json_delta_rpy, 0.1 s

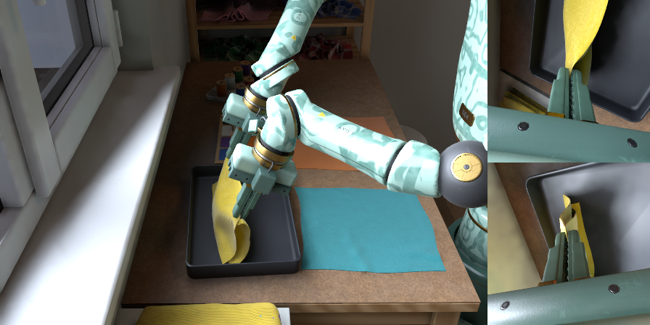R 593 -90 105, 42 0 -91, -91 1 -42, 2. L 589 108 104, 42 0 -91, -91 1 -42, 3. Base. Camera 616 889 715, -4 -84 -54, -100 6 -3

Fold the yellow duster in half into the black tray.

{"right": {"position": {"x": -5.2, "y": -0.1, "z": -4.4}, "rotation": {"roll": 0.0, "pitch": 0.4, "yaw": 0.1}}, "left": {"position": {"x": -5.5, "y": -0.1, "z": -4.8}, "rotation": {"roll": 0.0, "pitch": 0.3, "yaw": 0.0}, "grip": 0.04}}
